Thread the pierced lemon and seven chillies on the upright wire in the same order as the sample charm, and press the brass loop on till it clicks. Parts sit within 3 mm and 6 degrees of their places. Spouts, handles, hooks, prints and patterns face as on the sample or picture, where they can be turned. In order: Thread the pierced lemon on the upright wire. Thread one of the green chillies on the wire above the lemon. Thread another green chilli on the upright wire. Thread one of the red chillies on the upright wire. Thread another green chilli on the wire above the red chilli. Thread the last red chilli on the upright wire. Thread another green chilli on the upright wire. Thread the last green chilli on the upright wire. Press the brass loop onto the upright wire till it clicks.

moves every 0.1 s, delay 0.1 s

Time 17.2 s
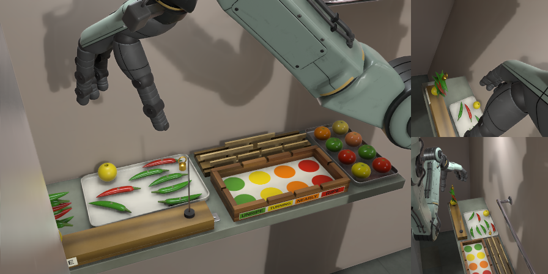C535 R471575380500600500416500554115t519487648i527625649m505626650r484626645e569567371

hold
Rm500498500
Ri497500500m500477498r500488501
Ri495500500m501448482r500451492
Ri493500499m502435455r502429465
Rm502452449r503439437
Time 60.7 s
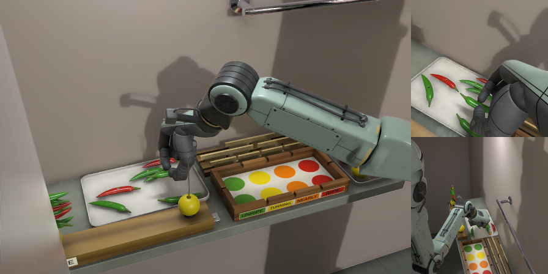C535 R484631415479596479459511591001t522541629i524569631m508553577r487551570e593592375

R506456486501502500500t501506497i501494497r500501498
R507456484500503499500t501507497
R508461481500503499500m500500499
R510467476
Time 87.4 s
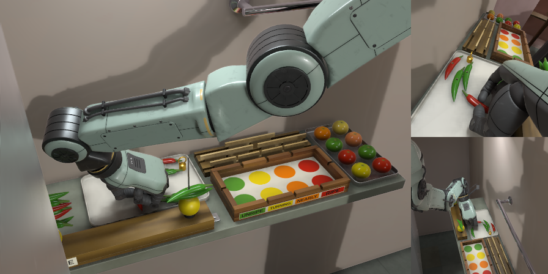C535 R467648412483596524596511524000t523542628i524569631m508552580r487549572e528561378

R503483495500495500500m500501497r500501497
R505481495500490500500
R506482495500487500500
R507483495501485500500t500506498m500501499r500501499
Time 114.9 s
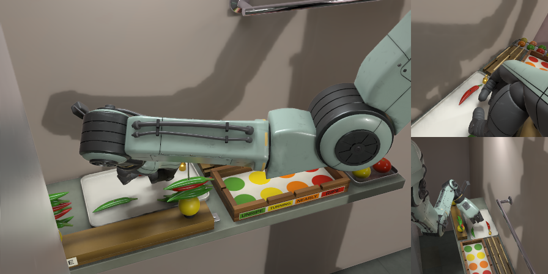C535 R470635416468591527571504570006t522538628i524573630m508552589r487548579e555581373

R507492501499476498500i500501500
R506495502498476498500
R505498503498476498500
R505501504499476497500
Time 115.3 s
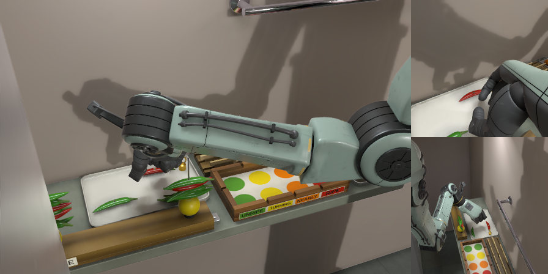C535 R472633416464593511540505591006t522539629i524574631m508552590r487549580e570587374

R504503505499476497500
R503504507499476497500
R503506507500476497500
R503508508500477497500
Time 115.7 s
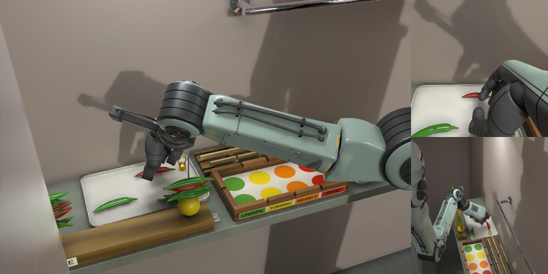C535 R474635418468595497504505600006t522539629i524574631m508552590r487549580e580590375

R503508508500478498500
R502507507500480498500
R502506505500486498500
R501503503500492499500
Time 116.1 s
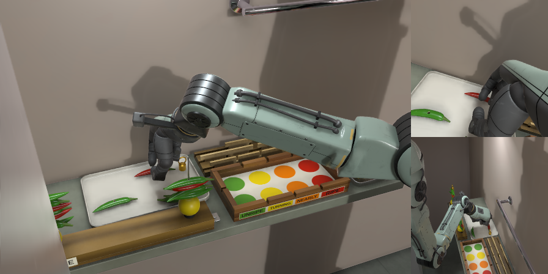C535 R475638420474596488475506597006t522539629i524574631m508552590r487549580e584591377

hold
R500500500
hold
hold
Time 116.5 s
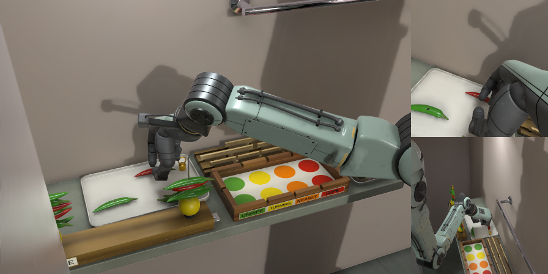C535 R475638420475596487473506596006t522539629i524574631m508552590r487549580e585591377

R500500501500503500500
R500500501500506500500
R499501502500510500500
R499502502500515500500
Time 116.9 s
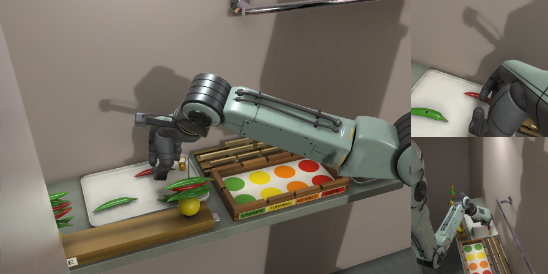C535 R475638421474596490482506598006t522539629i524574631m508552590r487549580e583590377

R500501502500517500500
R500501503500518500500
R499501503500518500500
R499501503500518499500
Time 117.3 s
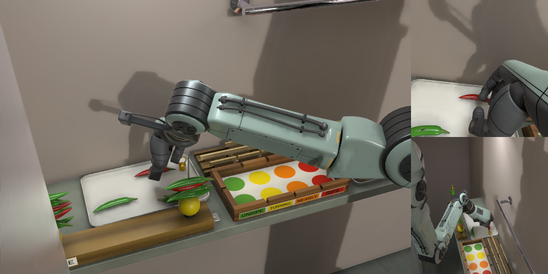C535 R475639423471596497509506599006t522539629i524574631m508552590r487549580e577589377

R499501502500518499500
R499501502501518499500
R499501503500518500500
R499501503500518500500
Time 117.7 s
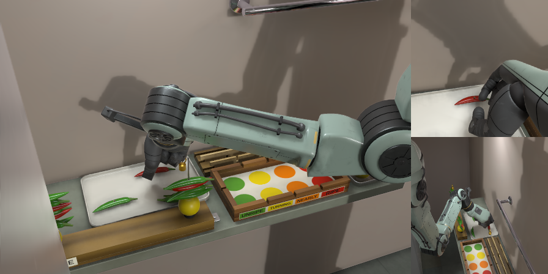C535 R475639424472596506537505593006t522539629i524574631m508552590r487549580e568586377

R499501503500518499500
R498501503500518499500
R499501503500518500500
R499501503500516500500
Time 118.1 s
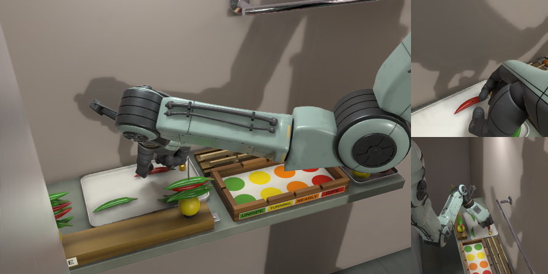C535 R474640426475596514561505579006t522539629i524574631m508552590r487549580e558582378

R499500502500512499500
R500500501500507499500
R500500501499503500500
hold
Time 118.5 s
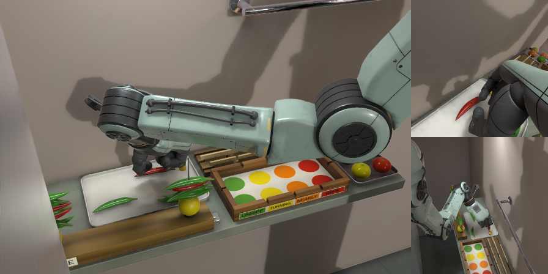C535 R474640427477596516571505570006t522539629i524574631m508552590r487549580e553580379

R500500500500500500500
hold
R499501500
R496504504
